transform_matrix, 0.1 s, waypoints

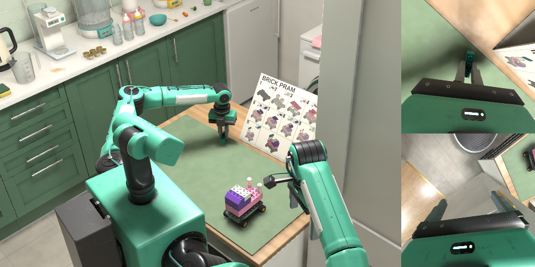R 364 -291 352, 0 0 -100, 30 96 0, 110. L 652 495 44, 0 -1 -100, 65 -76 0, 14. Base. Camera -309 -966 1314, 41 70 -58, 83 -55 -8
right matrix: -0.955 0.296 -0.001 0.364 0.296 0.955 -0.001 -0.291 0.000 -0.001 -1.000 0.352; gripper: 0.110
left matrix: 0.762 0.648 -0.004 0.652 0.648 -0.762 -0.006 0.495 -0.007 0.002 -1.000 0.044; gripper: 0.014
base: 0.000 0.000 0.000

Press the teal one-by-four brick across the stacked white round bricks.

right matrix: -0.955 0.297 -0.002 0.363 0.297 0.955 0.003 -0.292 0.003 0.002 -1.000 0.352
left matrix: 0.621 0.784 -0.009 0.624 0.784 -0.621 -0.005 0.418 -0.010 -0.004 -1.000 0.084; gripper: 0.000
